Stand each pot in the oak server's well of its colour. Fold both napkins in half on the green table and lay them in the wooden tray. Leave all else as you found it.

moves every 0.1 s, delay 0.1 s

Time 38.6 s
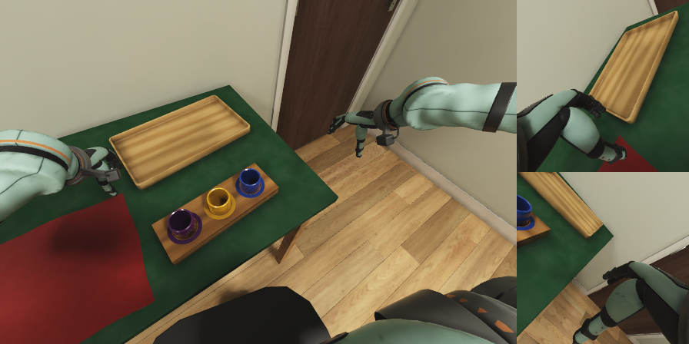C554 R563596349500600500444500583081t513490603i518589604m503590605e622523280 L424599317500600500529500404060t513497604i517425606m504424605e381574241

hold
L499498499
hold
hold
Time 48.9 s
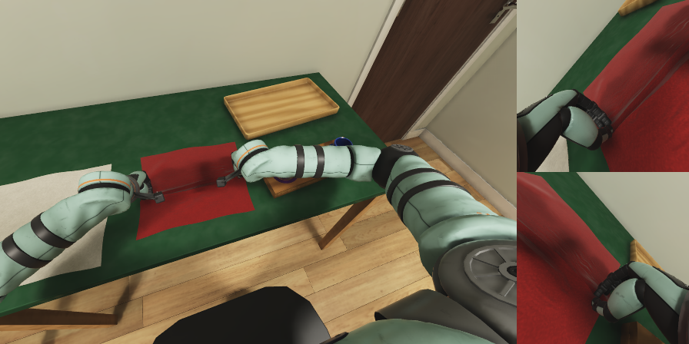C554 R493627343498600501470498595007t514533601i517543602m504561604e576580316 L433627323501600502529501404001t512466601i515455603m503450602e391590243

R500503498t502519491i498486494m500490498 Lt503482492i501516494m500503500
Rt502520491i497485494m500491498 Lt502484493i500514495
Lt501487495i499512495m500501500
Rt501520491i497485494 Lt502490497i501510497m500501501
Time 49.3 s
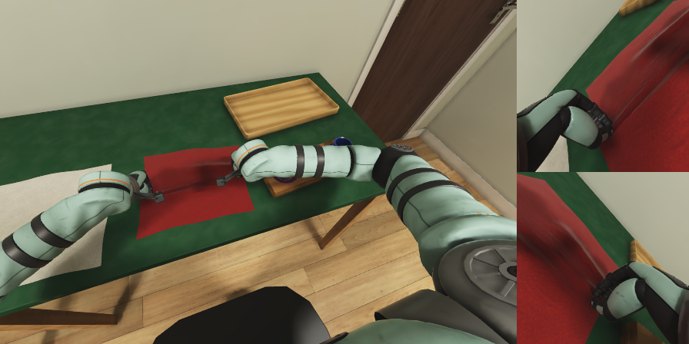C554 R493627343498600501470499595002t515532602i519543603m503552602e576580316 L433627323501600502529501404000t513466602i516456604m503451602e391590243

Rt501518492i498486494m500498500 Lt502494499i502507498m500499501
Rt501514495i498488496m500499501 Lt500498500i498505499m500498501
Rt500511497i499490498m500501502 L500503499499500500500t500499500i498504499m500498501
Rt500508498i498493498 Lt500501501i499503500
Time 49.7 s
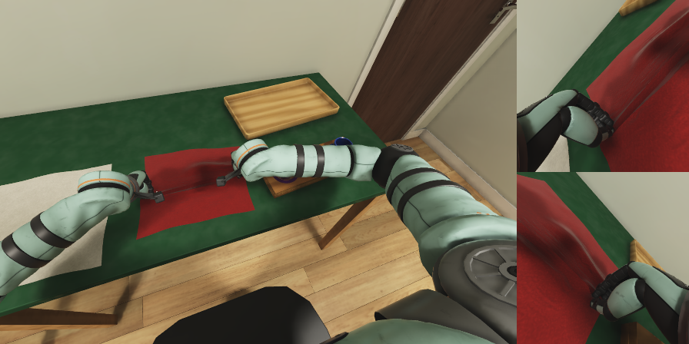C554 R493627343498600501470499596002t515531603i519541604m503550603e576580316 L433627323501600502530501404000t513467603i518457605m503450604e391590243

Rt499508498i497495498
Rt500508498i498496498 Lt501501501i500502500m500499501
Rt501506499i500497499m500501501
Rt501505500i500498500 Lm500500501
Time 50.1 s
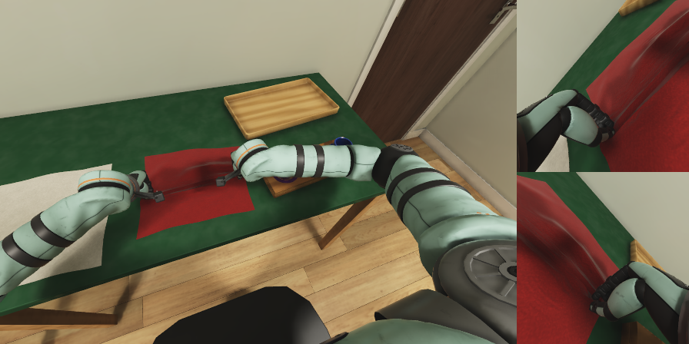C554 R493627343498600500470499595005t512528604i517540604m503551604e576580316 L433627323501600501530501404001t512468604i518458605m503449604e391590243

R502504500t501505499 L499503499
R502497500t501510497i499495498m500499500 L499496499t501495499i499505498m500502500
R502489501t502517494i499491496m500496499 L500488499t502489496i499509496m500504499
R501482501t503520493i499489495m500496498 L501480500t502484494i499511495m500506498
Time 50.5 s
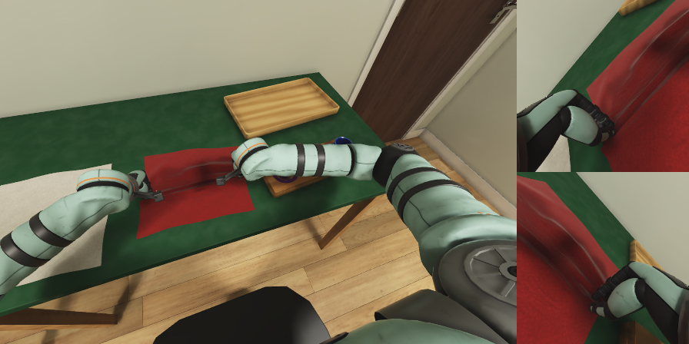C554 R493626342498600500470500596003t512529604i517540605m503551605e576579316 L433626323501600501530500404000t513467604i517460605m503450605e391590243

R501479500 L502478500
R501485499i498488494m500497499 L502485499
R501493498 Li499511495
L500498499
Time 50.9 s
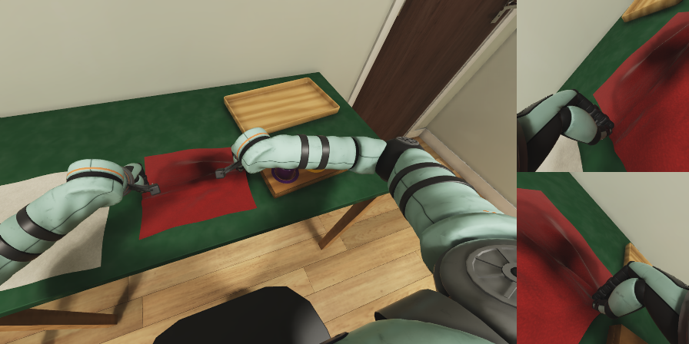C555 R493620342498600500470499595000t510533603i516541605m503547603e576576317 L433620323501600501530501404000t510463602i517460605m503455603e391587244

Li498510495m500502499
Lt504489496i497506497
Lt503490496i497504498
Lt502499500i498500500m501500500
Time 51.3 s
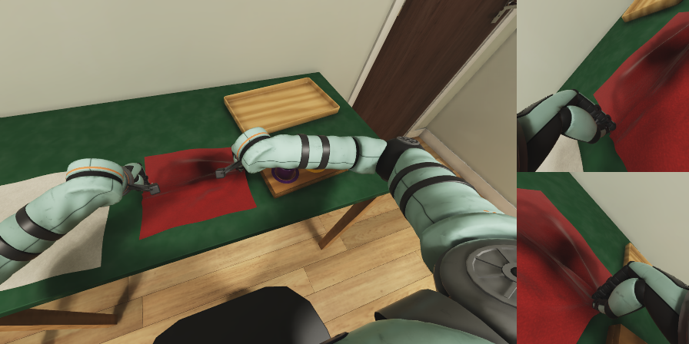C555 R493620342499600500470500595000t510533603i517541605m503547603e576576317 L433619323501600501530500404000t511459601i519464603m503454603e391587244

Lt502504502i500498501m500499501
R500498499 Li500498501
Lt502503501
Li500499500m500501500
R501499499 L501498499t502502500
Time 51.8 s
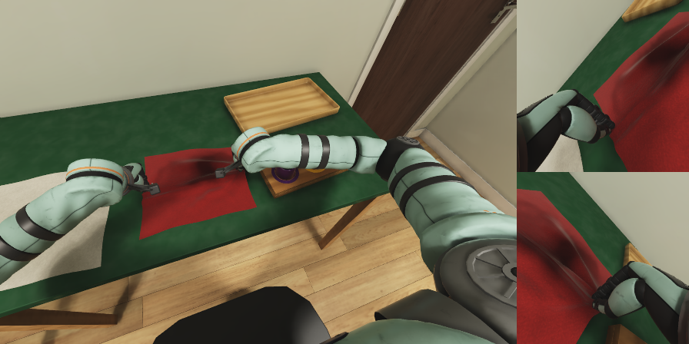C555 R493619342499600500470500595000t510533603i517541605m503547603e576576317 L433619323501600501530500404000t510462602i518461605m503453605e391587244

Li501499500
Lt502508502i502490503m500494501
L500499499t501523503i503476505m500482502
Lt501532502i502464503m500474501
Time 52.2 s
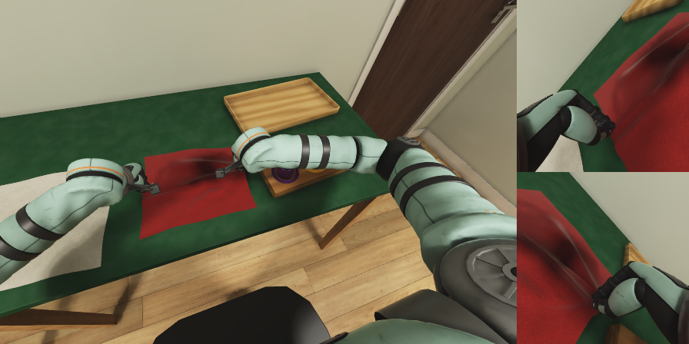C555 R494619342499600500470500595000t510533603i517541605m503547603e576576317 L433619323501600501530500404000t509464602i518462604m503452605e391587244

Lt501528500i500472501
Lt501516499i499482499m500487499
Li499489497
Li499492497
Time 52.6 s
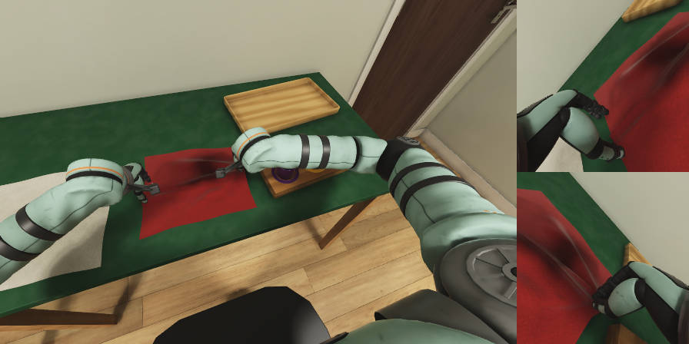C555 R494619342499600500470500595000t510533603i517541605m503547603e577576317 L433619323501600501530500404053t511495605i519431609m503427606e391587244

L500500500t501501500
L498507505i499498498
L497515509t501500500i499500499
L498517507
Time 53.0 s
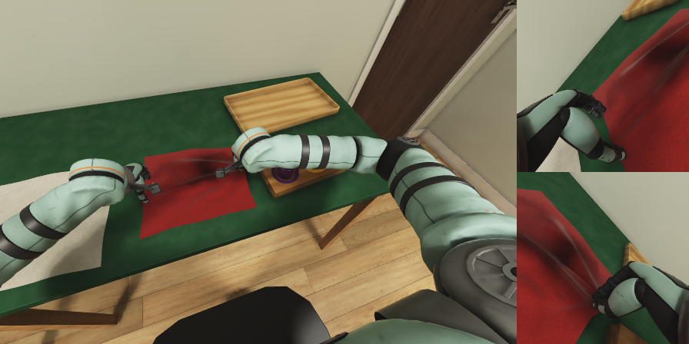C555 R494619342499600500470500595000t510533603i517541605m503547603e576576317 L432622324501600501530500404060t512498604i518424605m503425606e391588244

L499514502
L500507499
hold
hold
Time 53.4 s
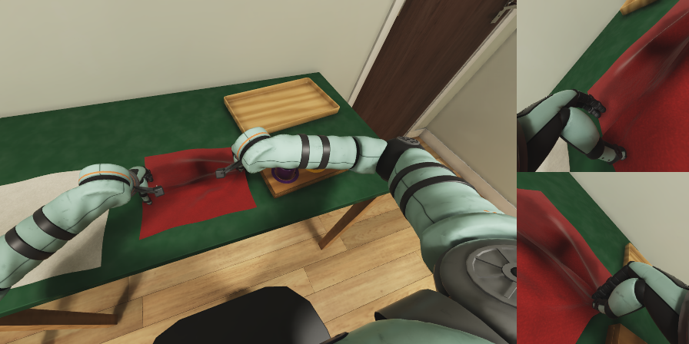C555 R493619342499600500470499595000t510533603i517541605m503547603e576576317 L432627326501600501530501405060t512497604i518424605m503424605e392590244

Lm501500500
Lt500497500i500503500m501502500
Lt500491500i500509500m500508500
L501500499t500487500i500513500m500512500
Lt500487500i500512500m500512500
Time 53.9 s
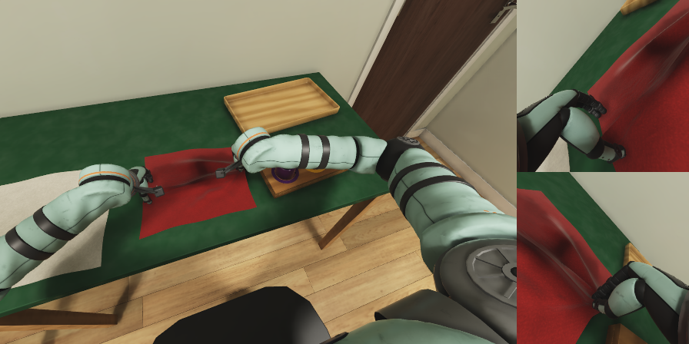C555 R493619342499600500470500595000t510533603i517541605m503547603e576576317 L432627326501600501530501405053t512494604i518430605m503426605e392590244

L501501499t500488500i500512500m500505500
Lt501489500i500512500m500496500
L500502499t501496500i500502500m500502500
Lt502483497i500507498m500509499
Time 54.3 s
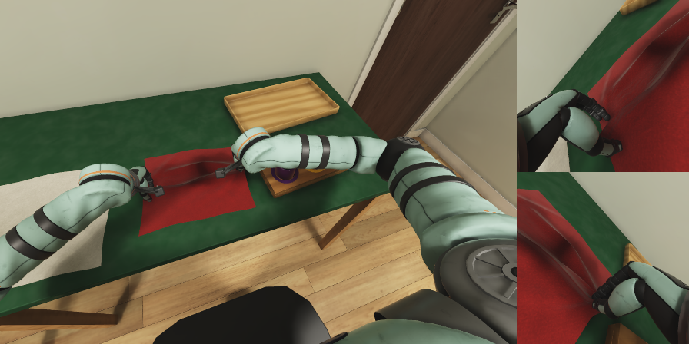C554 R493619343498600500470499595000t510533603i517541605m503547603e576576317 L432627326501600501530500404037t512488605i518445605m503431605e392590245

Lt503471491i499514494m500514497
L500503499t503467489i499517493m501516496
Lt503476491i500514495m501514497
Lt502485494m500511498
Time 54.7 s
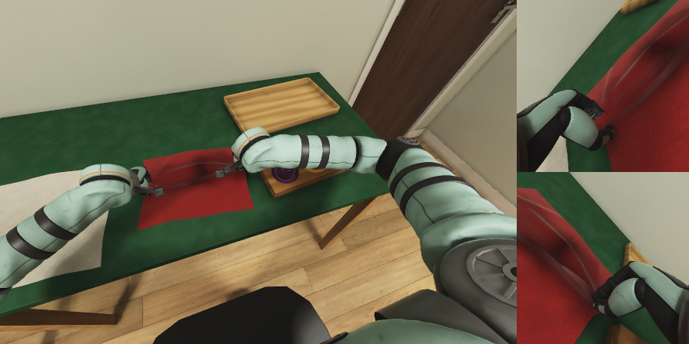C555 R493620342499600500470500595000t510533603i517541605m503547603e576576317 L432628326501600501530501404005t514467600i517455601m504443603e393590244

Lt502484494i500512496m500508500
L501500499t501483492i498514494m500506499
Lt501482492i497515494m500505500
Lt501484493i496513495m500505500
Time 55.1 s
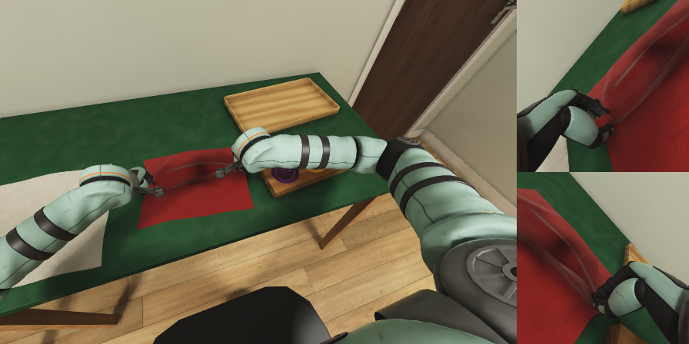C554 R494619343499600500470499595000t510533603i517541605m503547603e577576317 L432628326501600501530501405000t515465601i521456603m504451602e393590244

Lt501487495i495510497m500502501
Lt500491497i496509498
Lt500495499i497506499m500499501
Lt501498500i499505499
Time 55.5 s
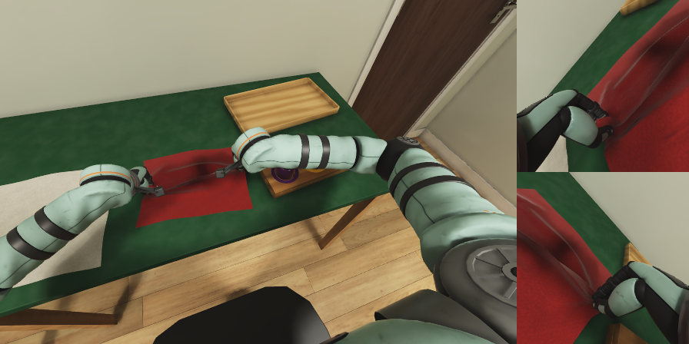C554 R493619343498600500470499595000t510533603i517541605m503547603e576576317 L432627326501600501530501404000t512466602i518457604m504455603e392590244

Lt501498500i499503499m500498501
Lt501499501i499502500m500498502
Lt501500501i500501500
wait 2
L500494499t501501500
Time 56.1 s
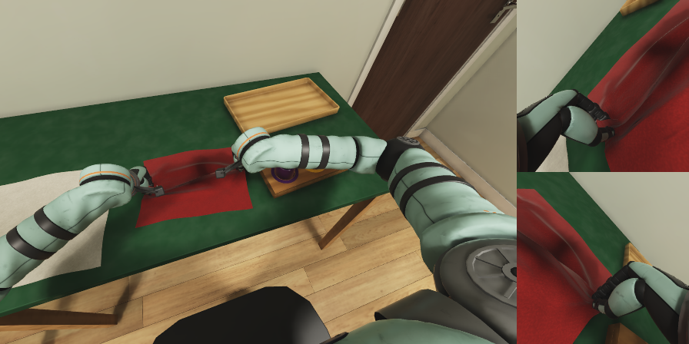C554 R493619343498600500470499595000t510533603i517541605m503547603e576576317 L432627326501600501530501404000t512468604i518457605m504453604e392590244

L500485499t501497499i499504499m500501500
L501480499t502490496i499508497m500503498
L501480499t502484494i499511495m500505498
L501487499i499511495
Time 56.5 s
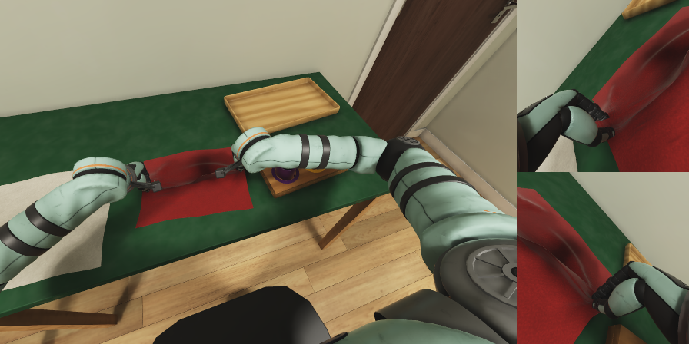C555 R494619342499600500470500595000t510533603i517541605m503547603e577576317 L433621326501600501530500404000t512468604i518458605m504455604e392588245

hold
Lm500502499
hold
Lm500503499
L501498499t503486494
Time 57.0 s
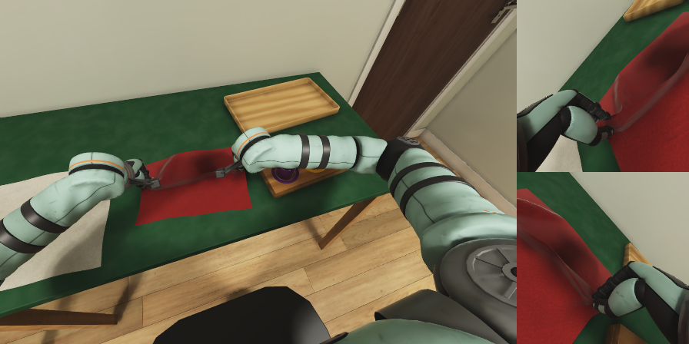C555 R494619342499600500470500595000t510533603i517541605m503547603e577576317 L432620326501600501530500404000t512466603i520459605m503456603e392587246

R499493504501500500500 L499492504501500500500
R496483514502500500500 L496483514502500500500
R493474523502500501500 L493474523502500501500i496511496
R490467529503500501500 L491467530503500501500
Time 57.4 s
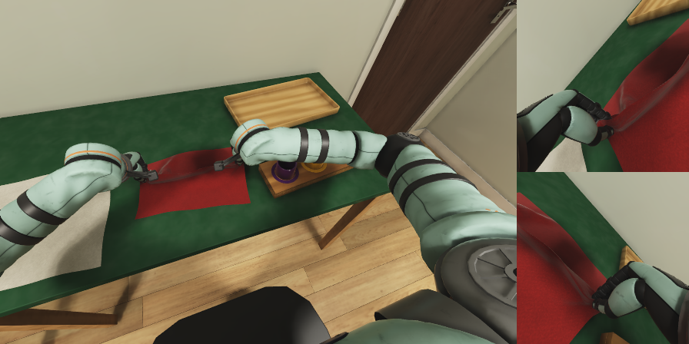C555 R492615347498600502470498595000t510533603i517541605m503547603e575574318 L431615331501600502530502404000t512466603i520459605m503457604e392586248

R490463533504500501500 L490463533504500501500
R490462534504500501500 L490462533504500502500t504484494i497513494m500504499
R490462533504500501500 L490462533504500502500
R490462533504501501500 L490461533504500501500
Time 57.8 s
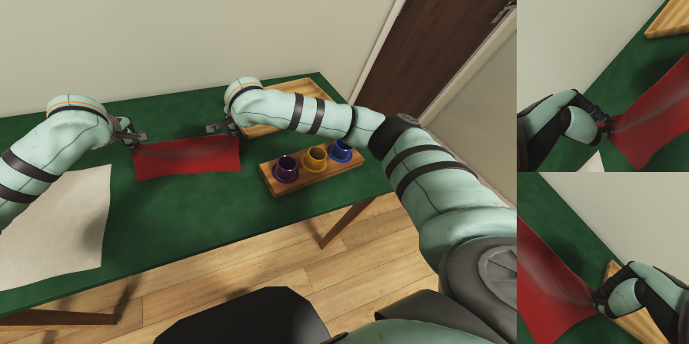C555 R488600362497600506470493595000t510533603i517541605m503546603e570566322 L427600345498600507529507405000t511466603i519459605m503457604e394577258

R490463533505501501500 L491463533504500501500
R490465532505500501500 L490465533505500502500m501504498
R494484519506500501500 L494484519506500502500
R501516495507500502500 L501515494507500503500
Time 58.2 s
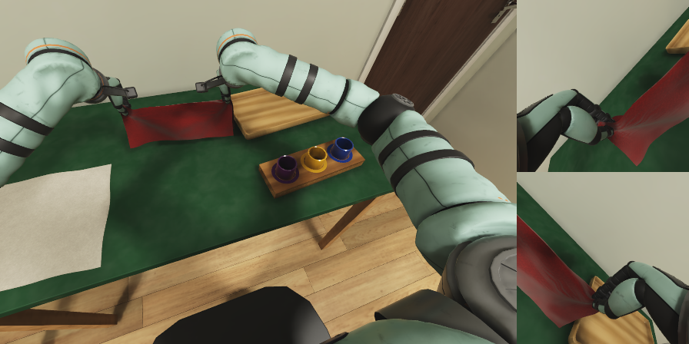C555 R483585376496599513471487595000t510533603i517541605m503546603e563558325 L422585360497599513529513405000t511466604i520459605m503457604e399567267

R507534477507500502500 L507534477507500503500
R509535471506500502500 L509535471506500502500e489527475
R509533470504500501500e516521491 L509533470504500501500
R509531470504500501500 L509531470504500501500
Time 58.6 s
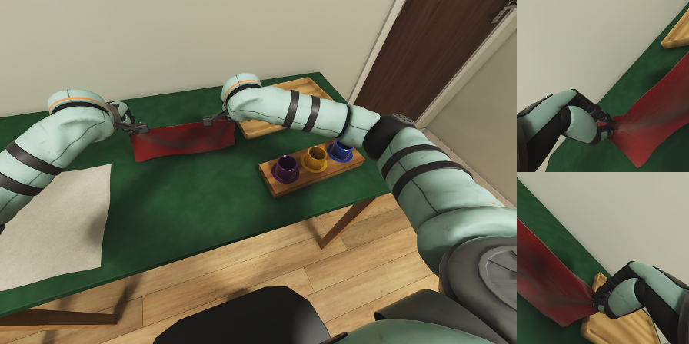C555 R485597369494598521471478593000t510533603i517541605m503546603e568567322 L424597353493598521529522407000t511466604i520459605m504457604e395576260

R509529470504500501500 L509530471504500501500
R509529470503500501500 L509529471503500501500
R509529470503500501500 L509529470503500501500
R509529471504500501500 L509529470504500501500
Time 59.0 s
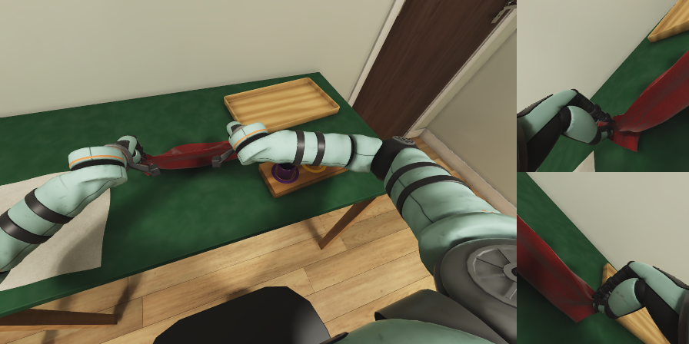C555 R489611357492596527472472592000t510533603i517541605m503546603e574576317 L428611341492596527528528408000t511466604i520459605m504457604e393587248

R509527473504500501500e509519487 L509527473504500501500
R508523476503500501500e507515489 L508523476503500501500
R505515483502500501500e504511491 L505516483502500501500
R502506492 L502506493
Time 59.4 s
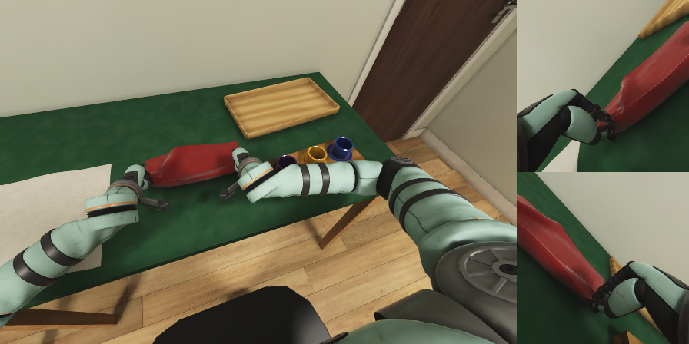C555 R493624345490594532472466590000t510533603i517540605m503546603e579585311 L432624328490594533528534410000t511466604i520459605m504457604e393595237

hold
hold
hold
hold
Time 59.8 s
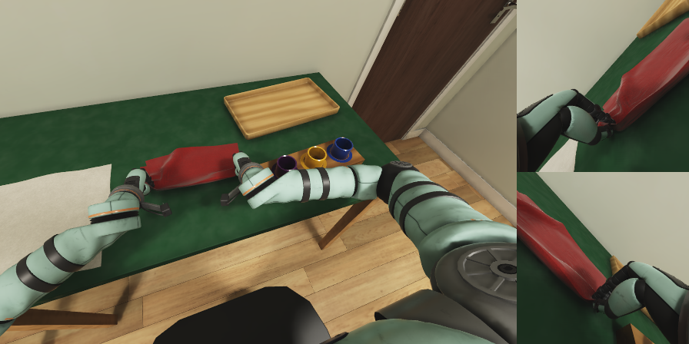C554 R493625344490594533472466590000t510533603i517540605m503546603e579587310 L432625328490594533528534410000t511466604i520459605m504457604e393596236

hold
Rt504508497i500494498m500503501 Lt502491496i497507497m500499499
Rt503497500i501510501m500508501 L500499499t502504500i498494500m500491501
Rt503488501i501516501m500511502 Lt501513501i499483501m500487501
Rt503487501i501517500m500509501 Lt502515501i498482500m500486501
hold
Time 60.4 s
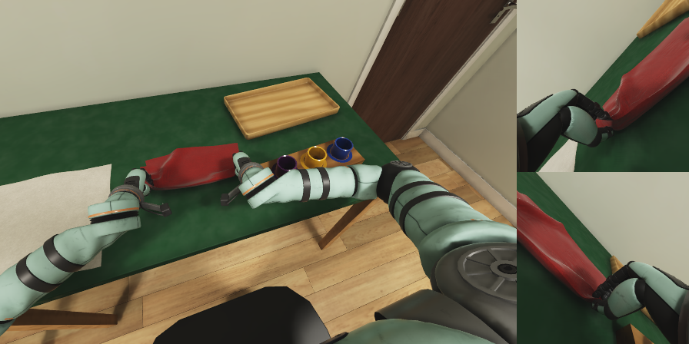C554 R493625344490594533472466590008t512530603i517547606m503553604e579587310 L432625328490594533528534410005t512470604i519454605m503450605e393596236

Lt500505500i499495499m500496500
Rt500499500 Li500499500
R500497498 L501497498
R502489493497500499500 L503489493497500499500
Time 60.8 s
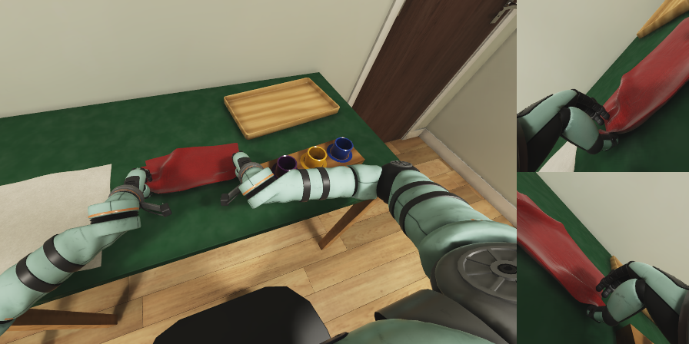C554 R493625344490594533472466590026t513520604i518559605m503558605e579587310 L432625328490594533528534410026t512480604i518441605m503441605e393596236

R505480488493500498500t500497500i500503500m500503500 L504479488494500498500t500503500i500497500m500497500e496494504
R507470486489499497500t500491500i500508500m500509500 L502470483492499497500t500508500i500492500m500491500e494490506
R508465487488499496500t500486500i500513500m500514500 L497465481490499497500t500513500i500487500m500486500
R508467496489499496500t500486500i500514500m500514500 L484467484489499497500t500514500i500487500m500486500
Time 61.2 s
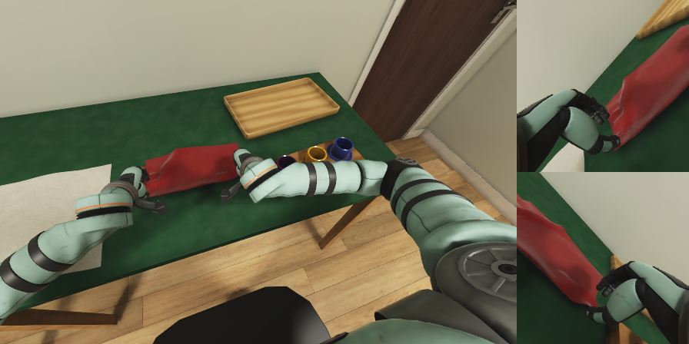C555 R495617339492597523471475592032t513517604i518562605m503562605e580584312 L433617323492596526529527408032t512483604i518438605m503438605e392594237

R506472505490499496500i500509500e500476513 L471471488489499497500i500491500m500491500
R506475511491499496500 L464474490489499497500
R506476513492499497500 L464476491490499497500
R506479511493500498500 L470480493492499497500
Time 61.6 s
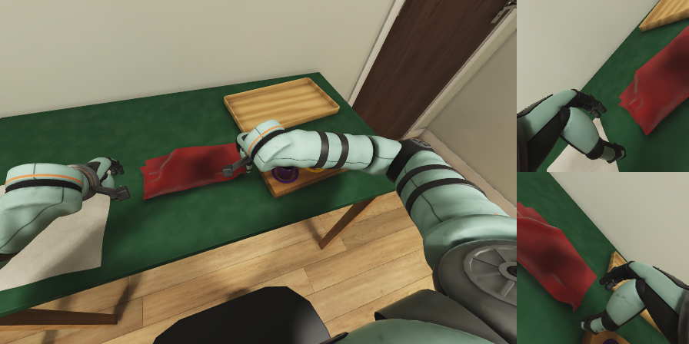C555 R498606339497599510469490594058t513504604i518575605m503575605e581575316 L424606317496599512531512406058t512496604i518425606m503425605e384585235

R505485507495500499500 L479485495494499498500
R503491504 L488491497
R501496501499500500500 L497496499499500500500
hold
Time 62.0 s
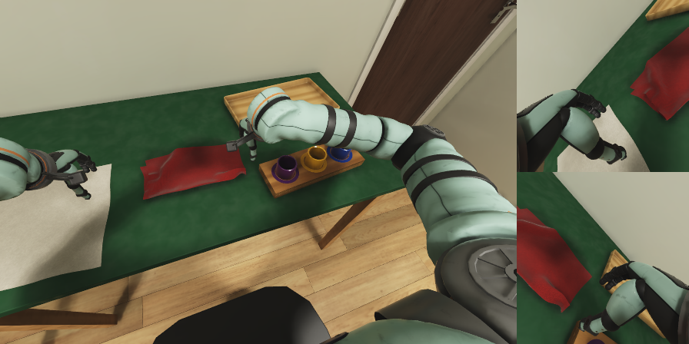C555 R500599344500600500468500595059t513503604i518575605m503575605e582569318 L413599314500600501532500405060t512497604i518425606m503424605e379577233

hold
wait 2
L501499499
L502499499
hold
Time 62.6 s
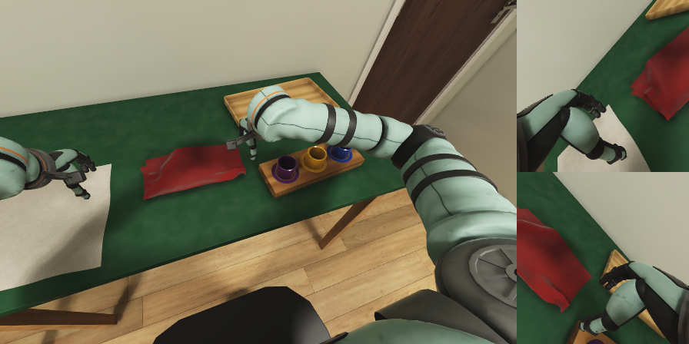C555 R500599344500600500468500595059t513503604i518575605m503575605e581569318 L413599314500600500532500405060t512497604i518425606m503424605e379577233

hold
hold
B500502500
B500510500
B500520500
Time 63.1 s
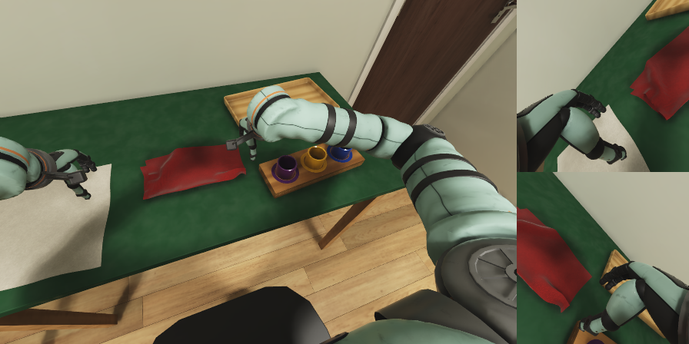C555 R500599344500600500468500595059t513503604i518575605m503575605e581569318 L413599314500600500532500405060t512497604i518425606m503424605e379577233

B499531500
B499540501
B499549501
B500556500
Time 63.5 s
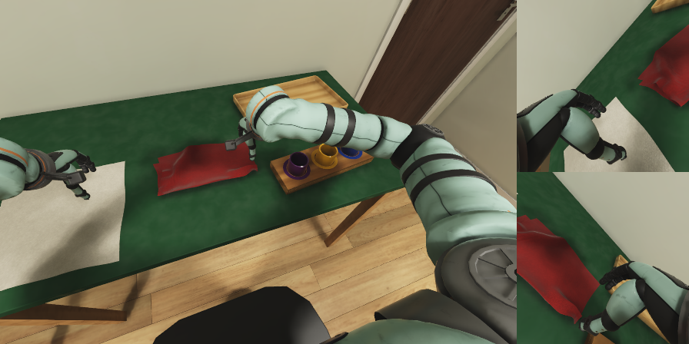C555 R499599343499600500468500595059t513503604i518575605m503575605e577569317 L412599314500600500532500405060t512497604i518425606m503424605e375577231

B500561500
B499564501
B499565501
B499565501
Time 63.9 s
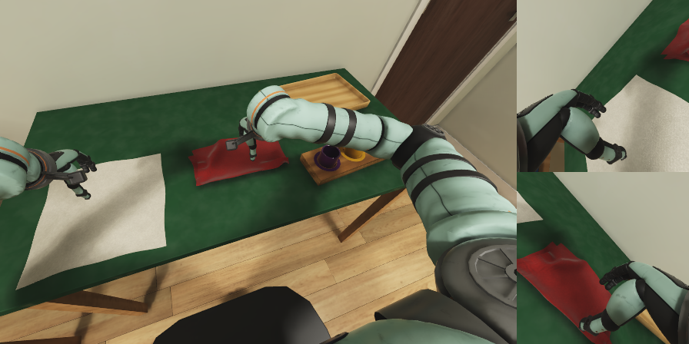C555 R500599344500600500468500595059t513503604i518575605m503575605e578569317 L413599314500600500532500405060t512497604i518425606m503424605e376577232

B499564501
B499561500
B499555500
B499548501
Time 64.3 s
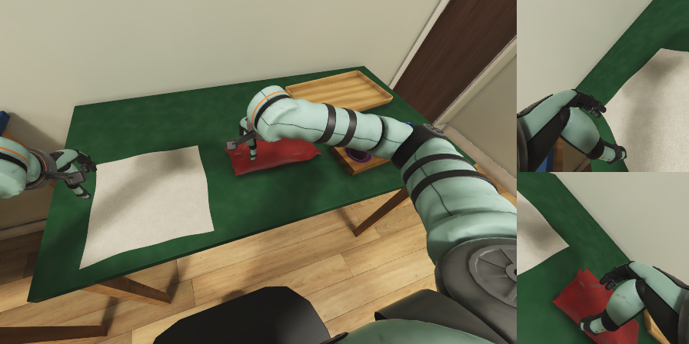C554 R500599344500600500468500595059t513503604i518575605m503575605e582569319 L413599314500600500532500405060t512497604i518425606m503424605e380577233

B500540501
R504499500 B500531500
B500520500
L503498500 B500510500
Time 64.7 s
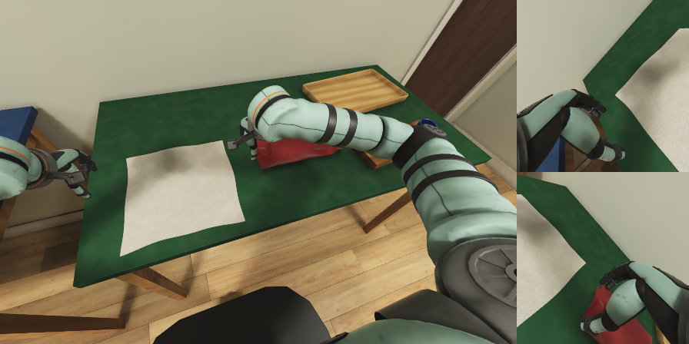C554 R501599344500600500468500595059t513503604i518575605m503575605e583569319 L414599315501600500532500405060t512497604i518425606m503424605e381577234

hold
hold
hold
hold
